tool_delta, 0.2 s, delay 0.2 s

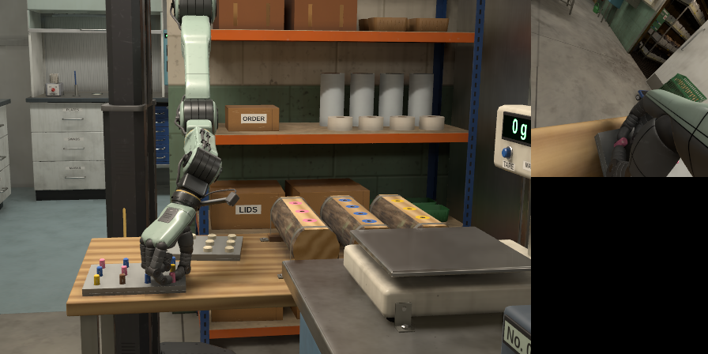R -196 489 1392, 0 100 0, -61 0 -79, 1, tips 22 40 128, 25 67 130, 8 52 88, -13 48 78. Base. Camera 1302, 0 18 98, 100 -1 0

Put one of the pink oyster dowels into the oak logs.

R500499485500500500499t500503499i501496499m500500494r500500495 B500500500
